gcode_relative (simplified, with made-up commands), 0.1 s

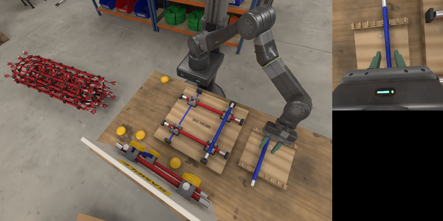R 501 568 57, 47 1 -88, 1 -100 0, 38. Base. Camera 887 381 817, -37 -37 -85, -54 83 -12

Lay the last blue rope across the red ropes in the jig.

G91 G1 X2.3 Y0.4 Z-8.2
